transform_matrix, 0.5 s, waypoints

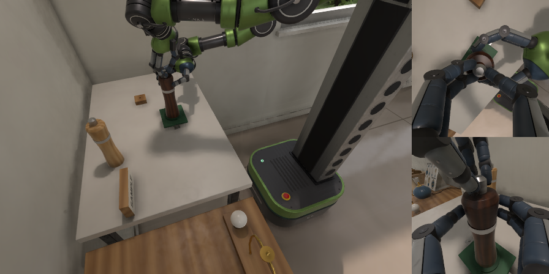R 657 -164 165, 72 69 -8, 70 -72 0, 46, tips 0 -31 144, 12 33 147, -12 31 147. L 659 -158 211, 12 -20 -97, -86 -51 0, 9, tips 0 14 143, 12 -14 146, -12 -10 145. Base. Camera 724 511 564, -20 -66 -73, -95 32 -3
right matrix: 0.059 0.696 0.716 0.657 0.060 -0.718 0.693 -0.164 0.996 0.002 -0.084 0.165; gripper: 0.046; thumb: 0.000 -0.031 0.144; index: 0.012 0.033 0.147; middle: -0.012 0.031 0.147
left matrix: 0.492 -0.862 0.122 0.659 -0.837 -0.507 -0.204 -0.158 0.238 -0.001 -0.971 0.211; gripper: 0.009; thumb: 0.000 0.014 0.143; index: 0.012 -0.014 0.146; middle: -0.012 -0.010 0.145
base: 0.000 0.000 0.000

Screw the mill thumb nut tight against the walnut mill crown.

right matrix: 0.072 0.568 0.820 0.657 0.054 -0.823 0.565 -0.162 0.996 0.003 -0.089 0.165; gripper: 0.052; thumb: 0.000 -0.034 0.144; index: 0.012 0.035 0.147; middle: -0.012 0.034 0.147
left matrix: 0.735 -0.654 0.180 0.660 -0.635 -0.756 -0.157 -0.159 0.239 0.001 -0.971 0.212; gripper: 0.016; thumb: 0.000 0.018 0.144; index: 0.012 -0.018 0.146; middle: -0.012 -0.014 0.145
